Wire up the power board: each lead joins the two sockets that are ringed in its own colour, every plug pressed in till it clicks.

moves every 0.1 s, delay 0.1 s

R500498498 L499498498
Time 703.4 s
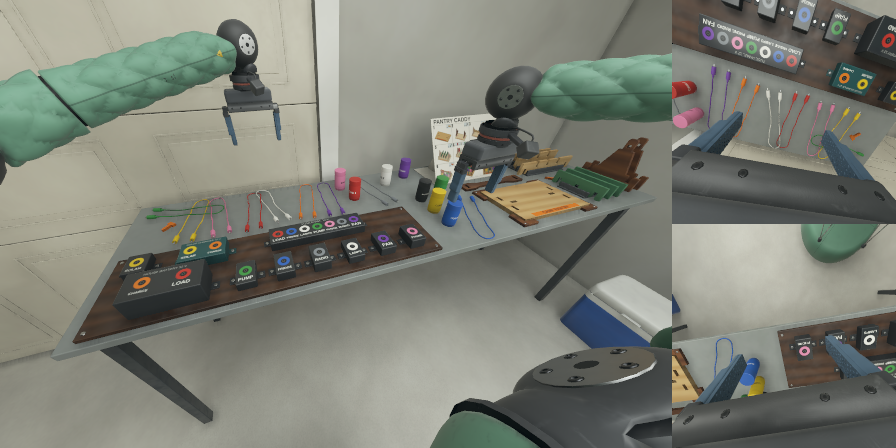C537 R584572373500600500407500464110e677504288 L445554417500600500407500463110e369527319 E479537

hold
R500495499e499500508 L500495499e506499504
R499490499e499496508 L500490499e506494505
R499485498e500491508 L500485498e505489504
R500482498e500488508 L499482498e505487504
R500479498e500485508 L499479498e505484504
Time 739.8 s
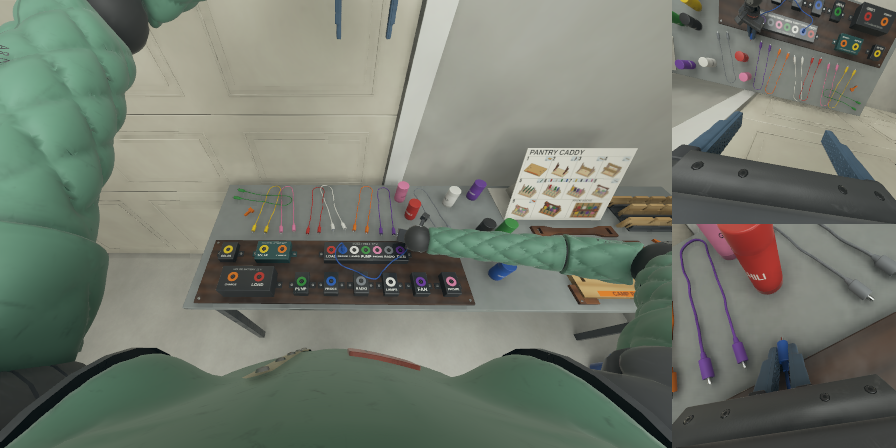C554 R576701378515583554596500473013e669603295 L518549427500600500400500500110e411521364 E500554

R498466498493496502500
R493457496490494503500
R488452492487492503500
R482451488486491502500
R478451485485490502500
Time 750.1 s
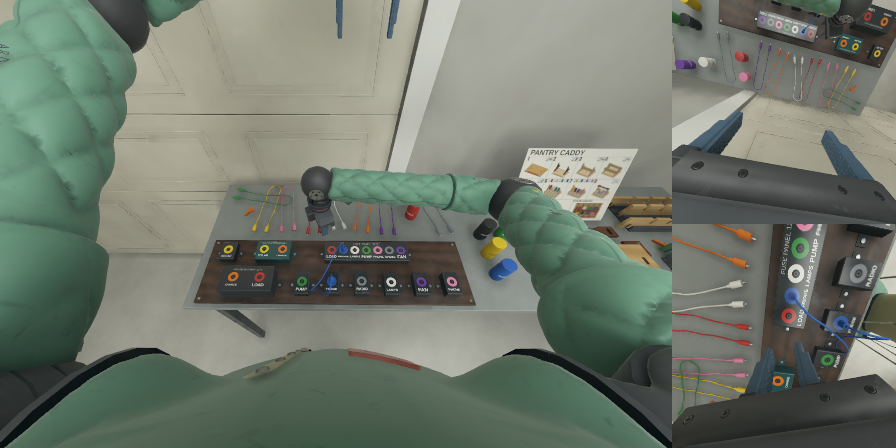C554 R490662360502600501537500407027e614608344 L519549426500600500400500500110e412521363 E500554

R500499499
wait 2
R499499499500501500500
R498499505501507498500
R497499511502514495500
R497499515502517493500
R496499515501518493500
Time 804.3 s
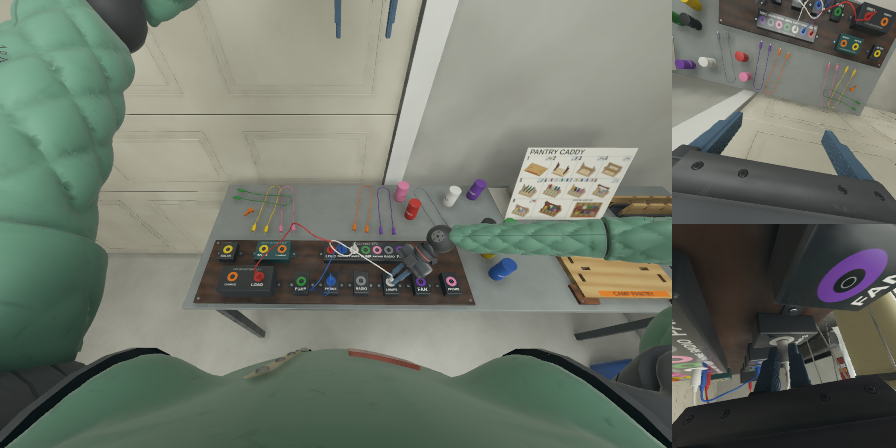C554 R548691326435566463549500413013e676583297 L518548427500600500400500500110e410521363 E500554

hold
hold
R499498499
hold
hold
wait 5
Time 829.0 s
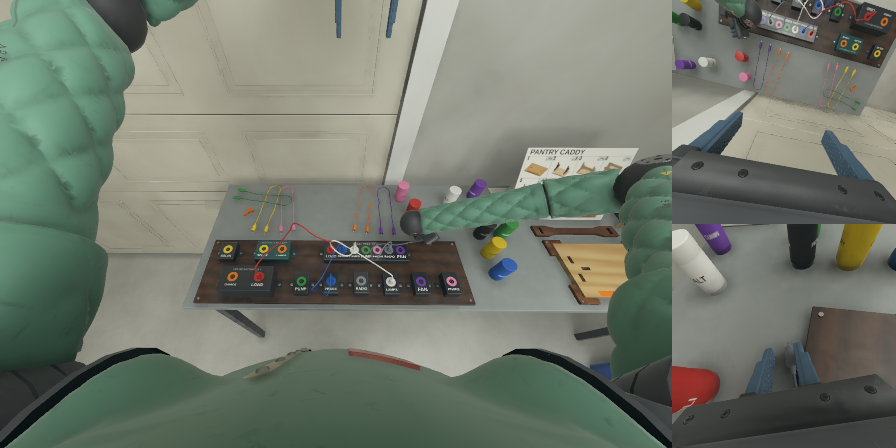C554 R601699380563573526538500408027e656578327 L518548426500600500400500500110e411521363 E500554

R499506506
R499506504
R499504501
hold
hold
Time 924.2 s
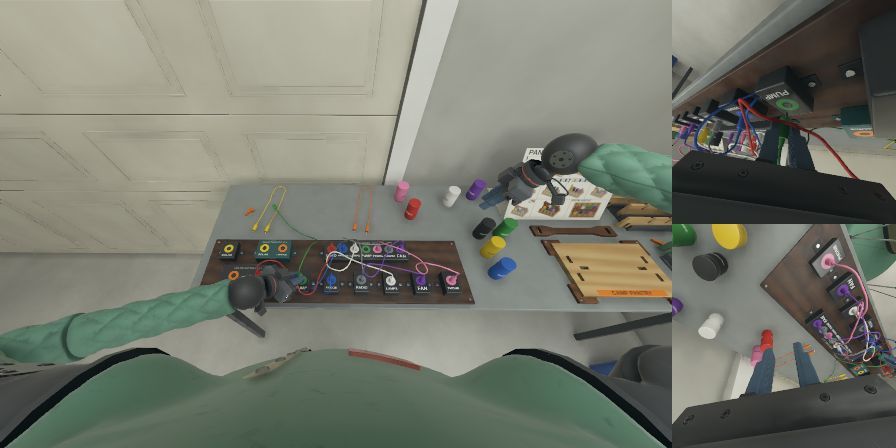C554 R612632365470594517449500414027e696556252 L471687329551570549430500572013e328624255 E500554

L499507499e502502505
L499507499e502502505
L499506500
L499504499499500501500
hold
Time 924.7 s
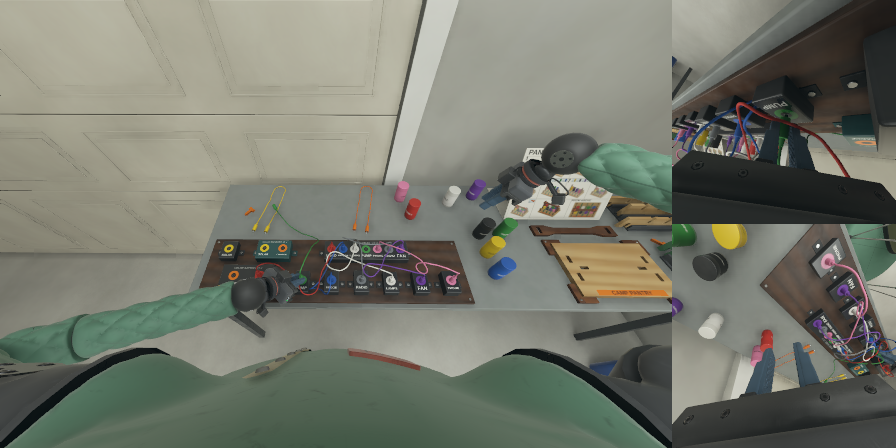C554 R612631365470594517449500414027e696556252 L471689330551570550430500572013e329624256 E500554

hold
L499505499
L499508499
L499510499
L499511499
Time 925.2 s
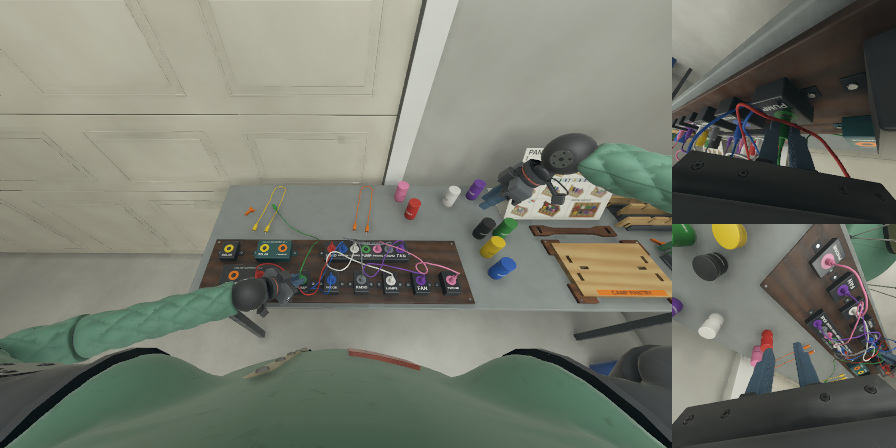C554 R612632366470594517449500414027e696556252 L471690330551570550430500572013e329625256 E500554

hold
hold
L499503499
L499498499
L499497499
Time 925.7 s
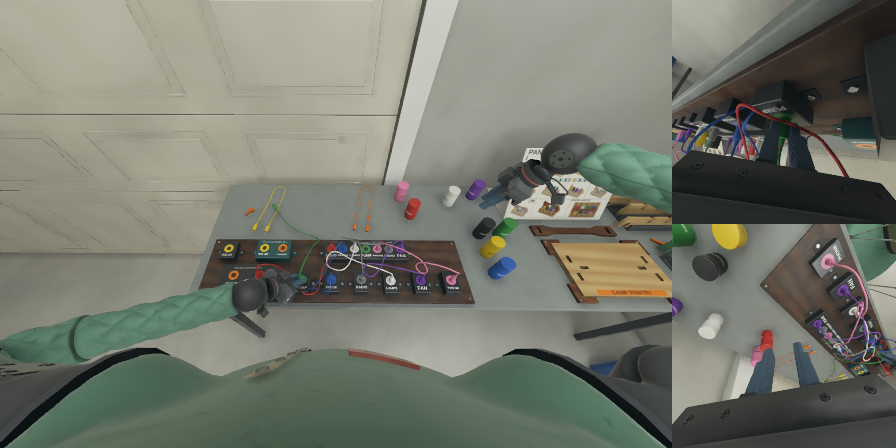C554 R612632366470594517449500414027e696556252 L471690330551571549430500572013e329625256 E500554

hold
hold
hold
L499499499
hold
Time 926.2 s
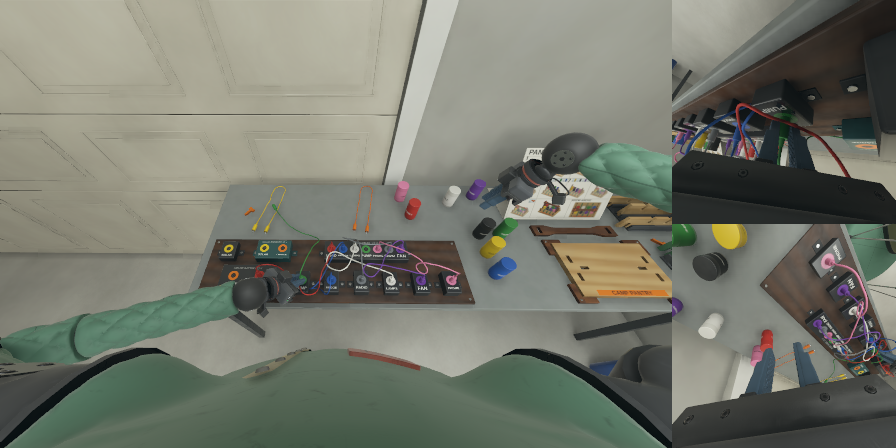C554 R612631365470594517449500414027e696556251 L471691329550571549430500572013e329625256 E500554

hold
hold
L499499499500500500518
hold
hold
hold
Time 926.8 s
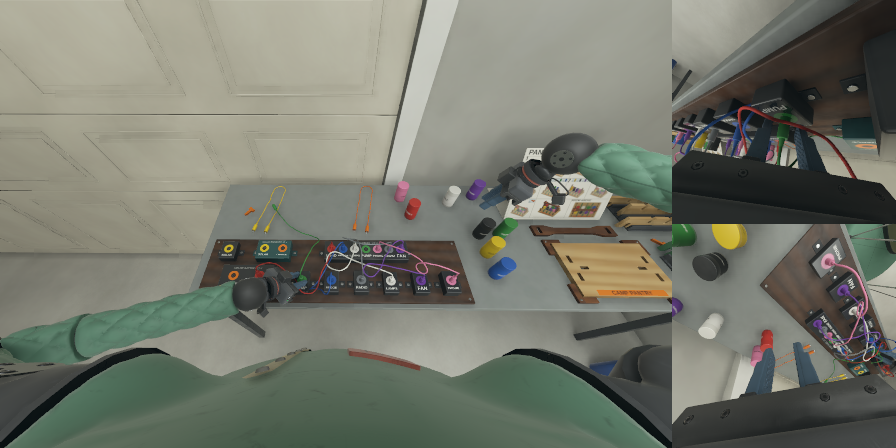C554 R612631365470594517449500414027e696556252 L471691329550571549430500572031e329625256 E500554

L499498498
L497492497499501501500
L495485496498503502500
L492475495496506505500
L489468494494509507500
L488463502492511509500e490472530
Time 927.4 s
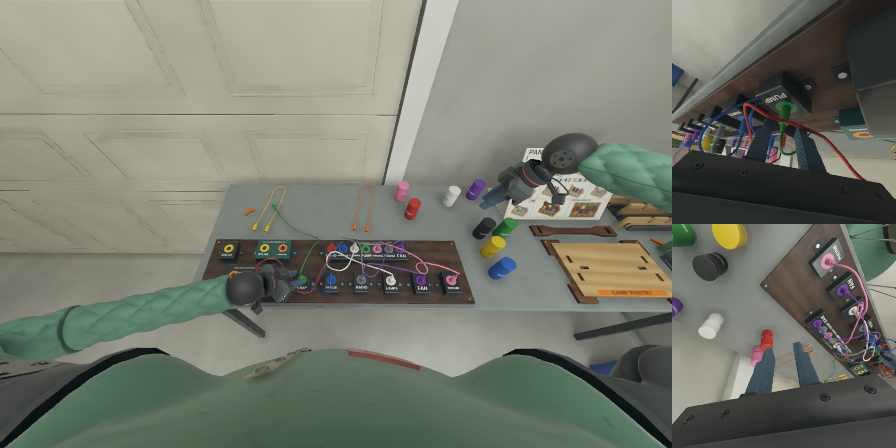C554 R612631365470594517449500414027e696556252 L468681328549577541436500577031e325616262 E500554

L488465512491512511500e496477535
L489468524492513512500e502481542
L490471532492513512500
L490477535493513512500
L489480537494513513500
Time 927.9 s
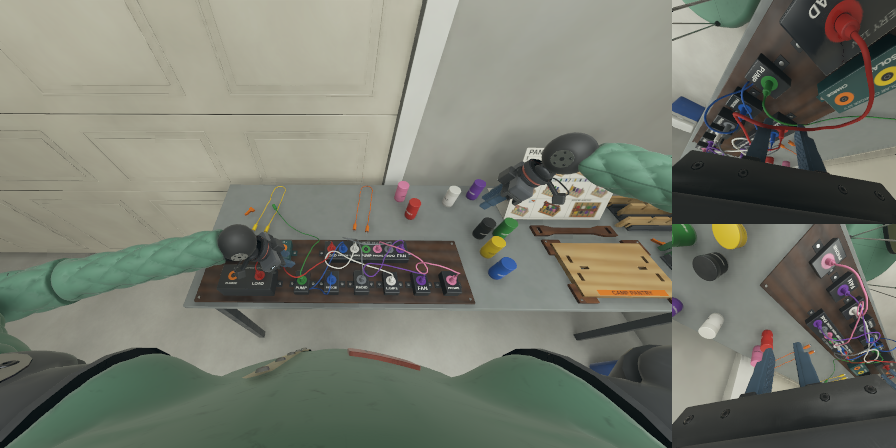C554 R612631365470594517449500414027e696556252 L463667338539589521453500588031e325607277 E500554

L489485535494512513500
L488489534495512513500
L487494534496513513500
L487497534496513514500
L487498533497512514500
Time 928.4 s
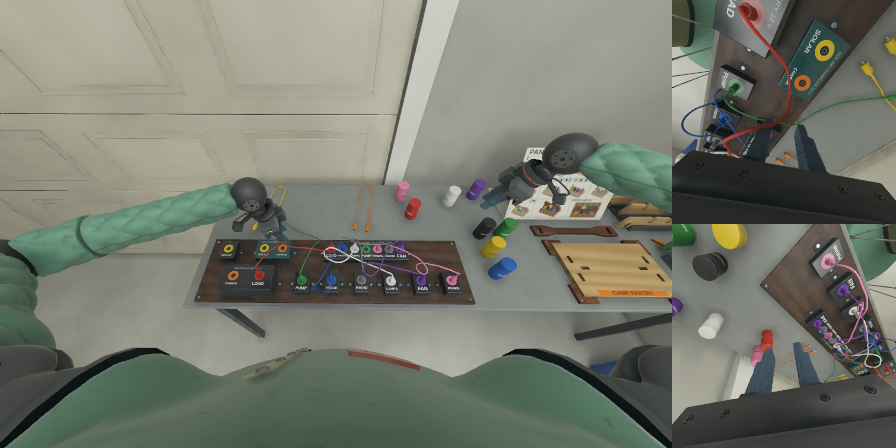C554 R612631365470594517449500414027e696556251 L457661357520598505475500597031e332604297 E500554

L487498534498512514500
L487499534499512514500
L486499534499513515500e523492535
L487499533500513515500
L487499533500512514500
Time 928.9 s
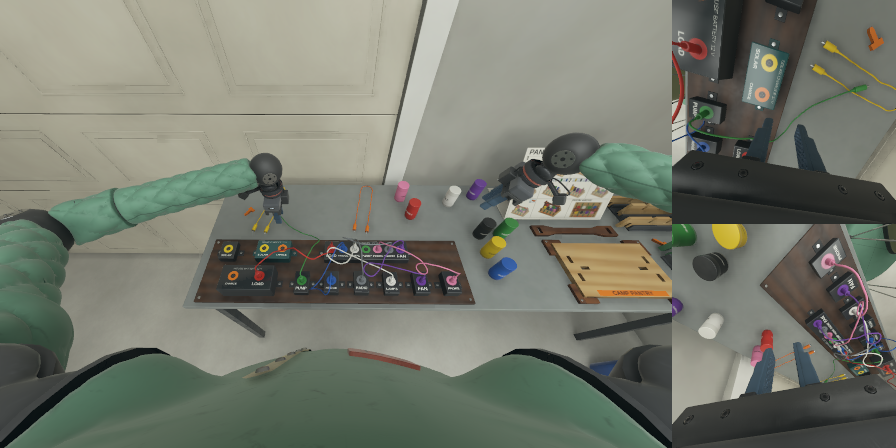C554 R612631365470594517449500414027e696556250 L451661375494600499497500600031e342601313 E500554

L487499533501512514500
L486499534502513515500
L487502532503513515500
L487505532503513514500
L488509531504513514500
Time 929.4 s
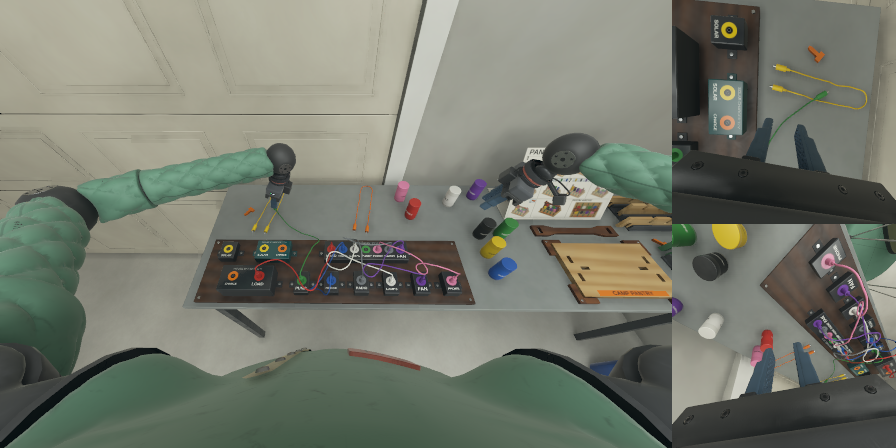C554 R612631364470594517449500414027e696555250 L444662393469595506520500598031e351596326 E500554

L488513530505512514500
L490519528505512513500
L490522527506513513500e519499516
L491527525507513513500e519501515
L492530522507513512500
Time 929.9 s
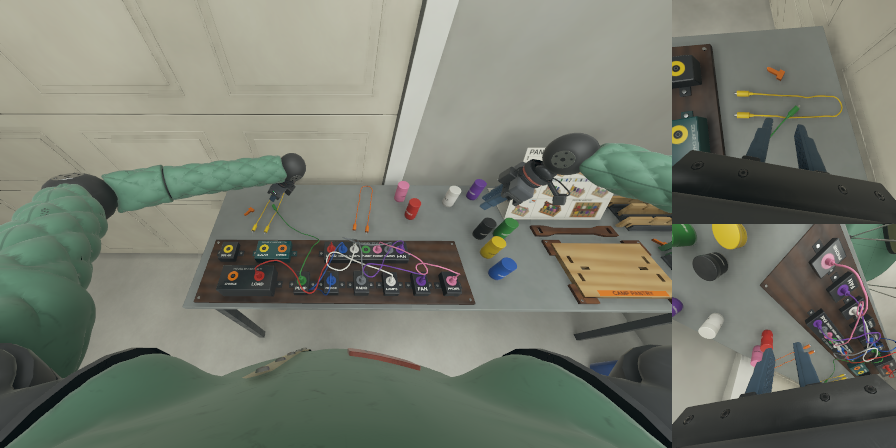C554 R612631364470594517449500414027e696556250 L439672408450584522542500591031e359595334 E500554

L494534516506512511500
L496535509506510509500
L498530503505507506500
L499522499504505504500
L499510499
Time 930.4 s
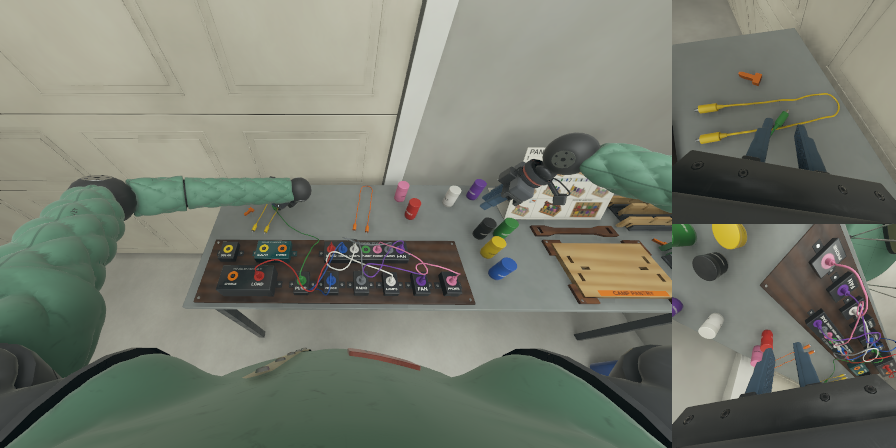C554 R612631364470594517449500414027e696555250 L437689415443571540557500582031e366600337 E500554

hold
L499499499500500500500
hold
L499499499500500500506
hold
hold
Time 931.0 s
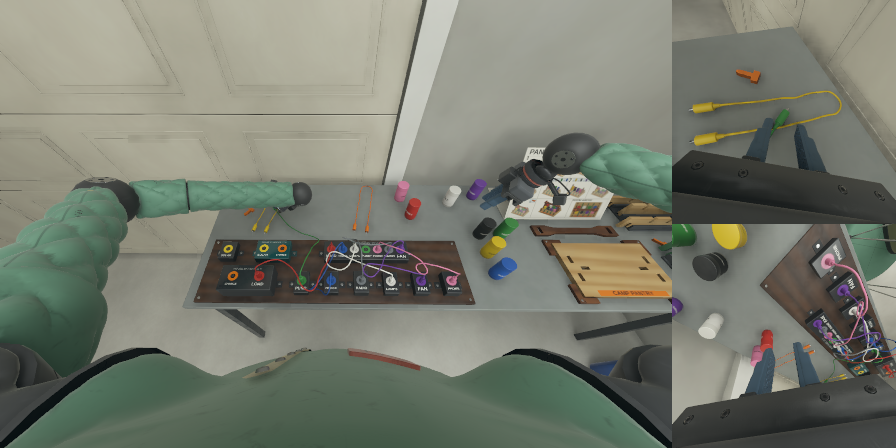C554 R612631364470594517449500414027e696555250 L437691415442571541558500582031e366600337 E500554

hold
hold
L496503501
L491509504500499500500
L486515507500497500500
L484518508
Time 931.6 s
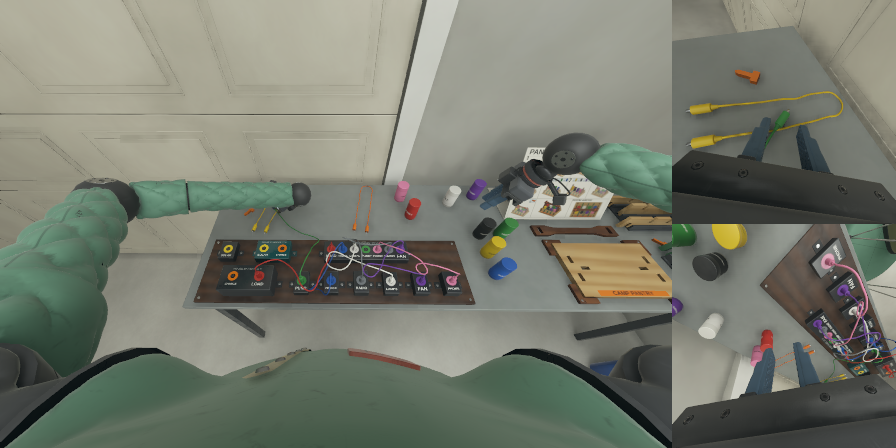C554 R612631364470594517449500414027e696555250 L434693416442571540557500582037e367602336 E500554

L487516506500498500500
L491512504
L495509503
L496508501
L498505500
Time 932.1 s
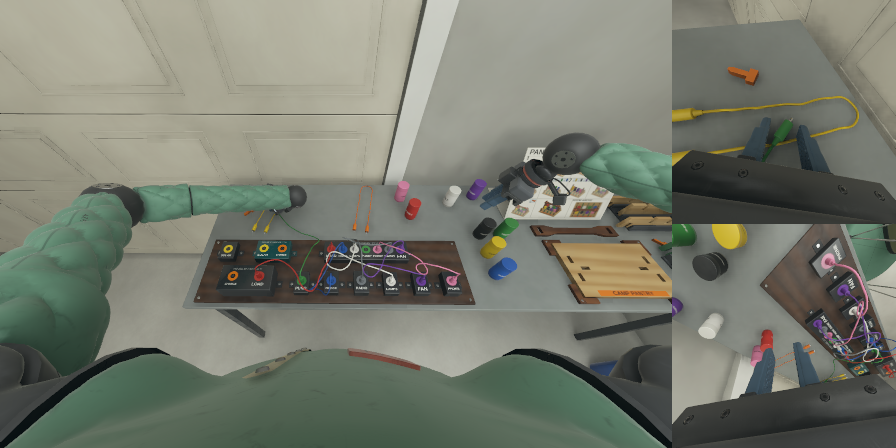C554 R612631364470594517449500414027e696555250 L430701419441571538555501584037e367604336 E500554

hold
hold
hold
L498502499500500500463
hold
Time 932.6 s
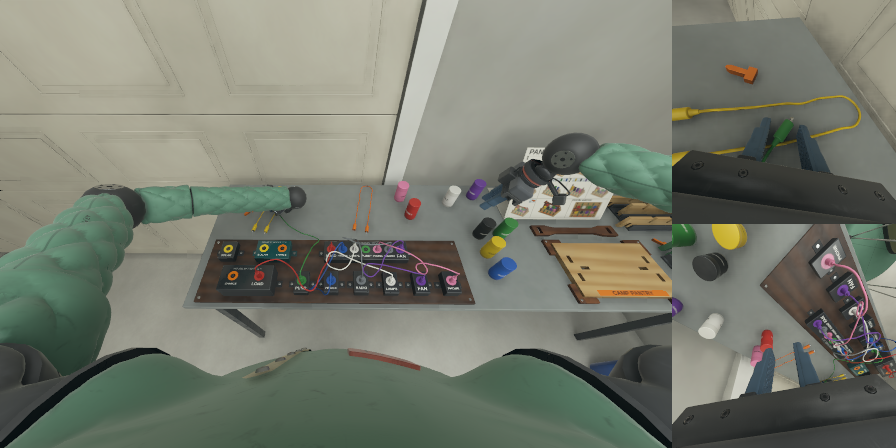C554 R612631364470594517449500414027e696556250 L429702420441571539555500584037e368605336 E500554

hold
hold
hold
hold
L499498498499500499500e504498504
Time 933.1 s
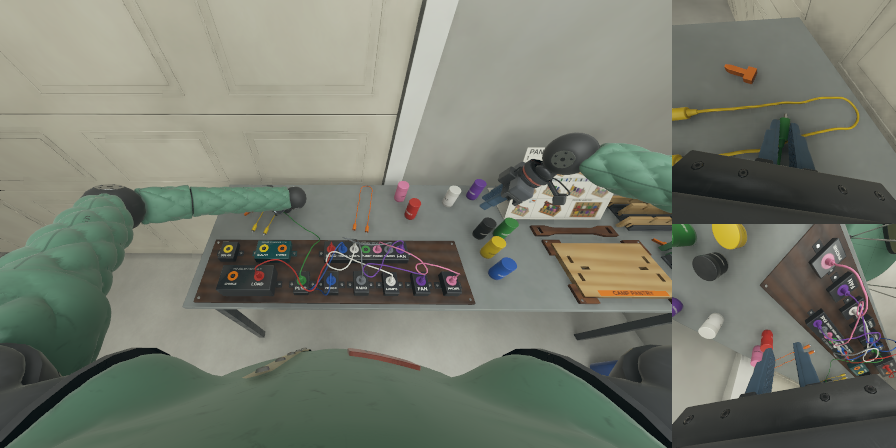C554 R612631364470594517449500414027e696555250 L429702420441570539555500584013e368605336 E500554

L499491498498501498500
L499480499497503496500
L501468498495505493500
L504461496493507491500
L513459492492509489500
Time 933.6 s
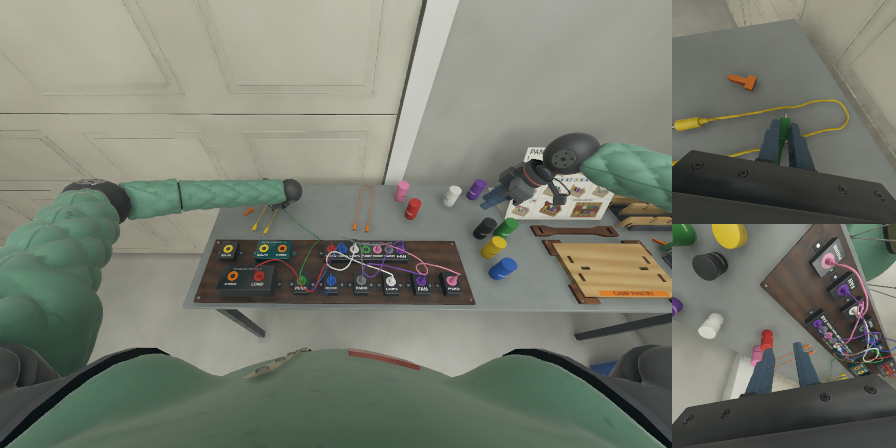C554 R612631364470594517449500414027e696555249 L430693419448577538559500581013e363600334 E500554

L520460488491509488500
L526465484489509488500e492483501
L531469483489510488500e498486504
L534478482489510489500
L536484481488510489500
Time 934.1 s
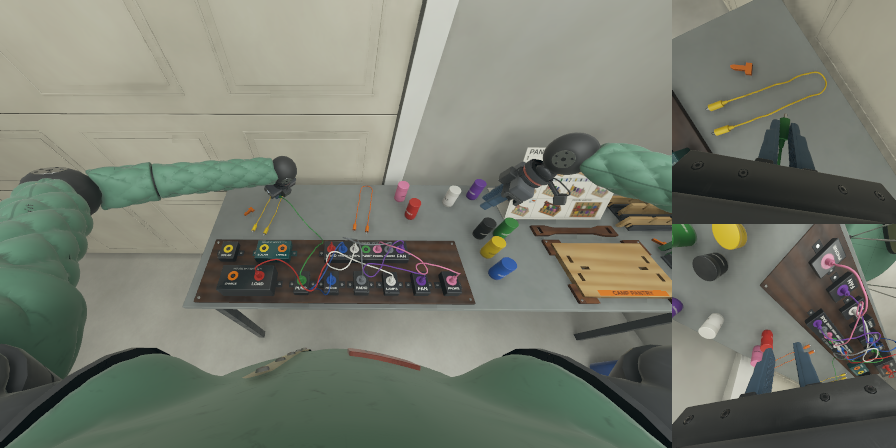C554 R612631364470594517449500414027e696555250 L443675412471591530572500569013e355590333 E500554

L538489479487510490500
L539493478488510490500
L541496476487510490500
L540499476487509491500
L542499477487510492500
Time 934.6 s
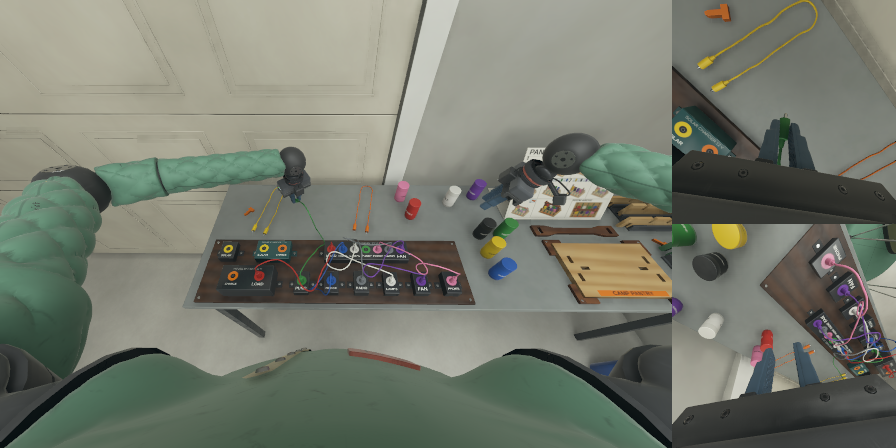C554 R612631364470594517449500414027e696555250 L466671400494599509585500553013e360591336 E500554

L541499478487510492500e525508515
L542499477486510492500
L540499477486509493500
L541500476485510494500
L540498477486510494500
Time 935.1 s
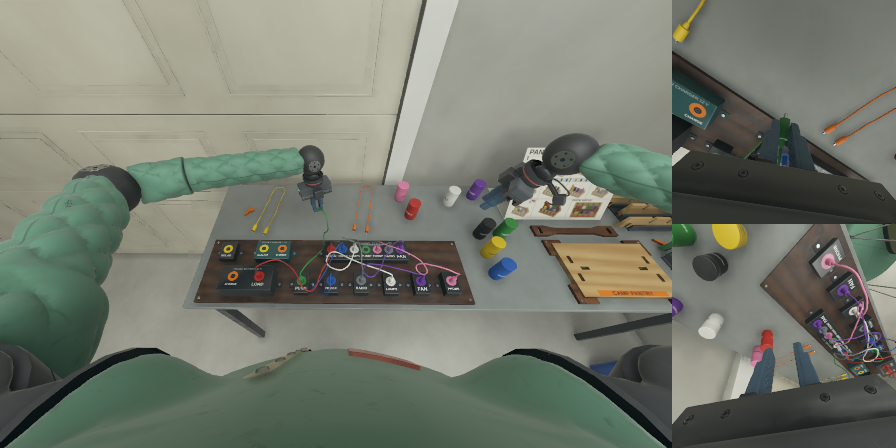C554 R612632364470594517449500414027e695555250 L488672389506599484593501537013e372597342 E500554

L542498477485510494500
L540498477485509495500
L542499476485510496500e544514516
L541498477485510496500e545513515
L541497477485510497500
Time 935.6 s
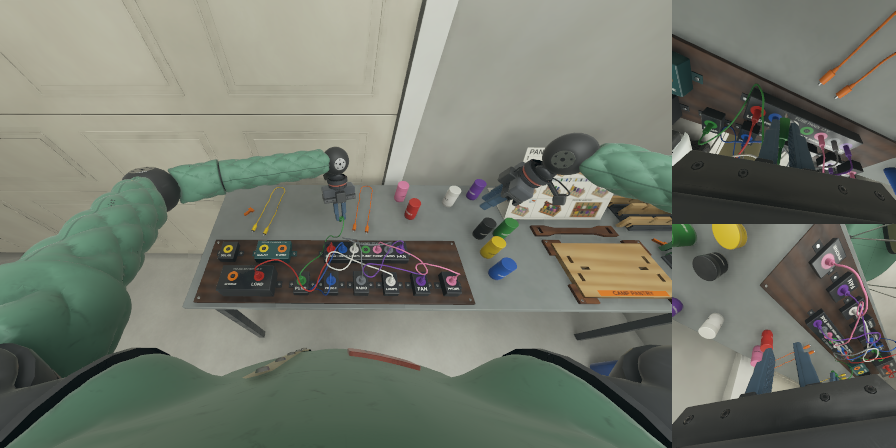C554 R612631364470594517449500414027e695555250 L508671378509591459598500521013e386602348 E500554

L539497478485509497500
L539498478485509498500
L533504481486509499500
L522515486488508499500
L510523492490506499500e534514500
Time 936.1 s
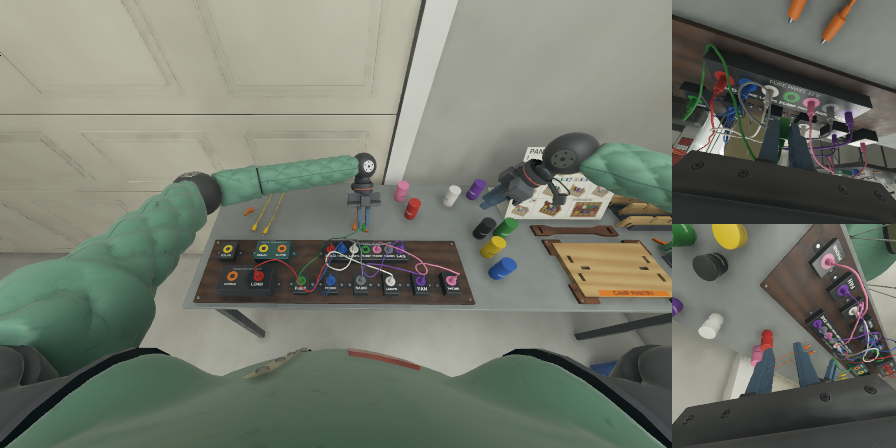C554 R611631364470594517449500414027e695555250 L528673367502575434600500503013e412612352 E500554

L503522496494504500500e525511499
L500514498497502500500e518507500
L498506499e511505500
hold
hold
